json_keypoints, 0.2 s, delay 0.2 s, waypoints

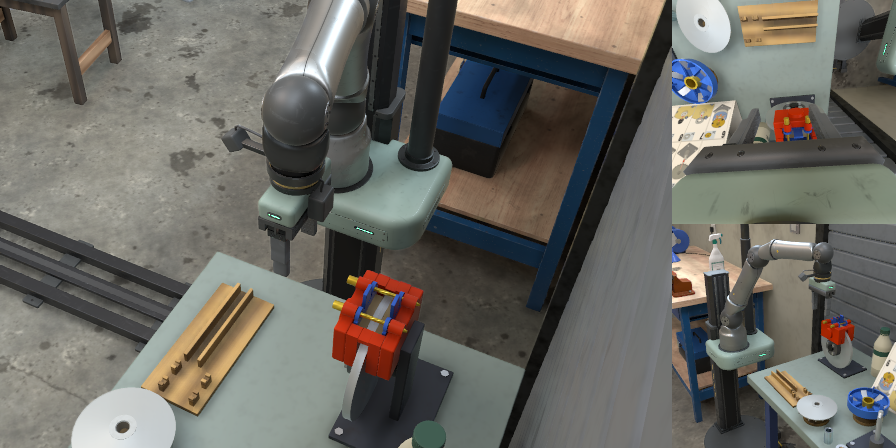R 554 164 320, 0 1 -100, -100 0 0, 70. Camera 1188 472 1096, -64 -26 -72, -41 91 4
{"arm": {"points": [554.4, 163.4, 440.1, 599.5, 163.9, 320.2, 509.4, 164.2, 320.1]}}

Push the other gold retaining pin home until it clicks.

{"done": true}
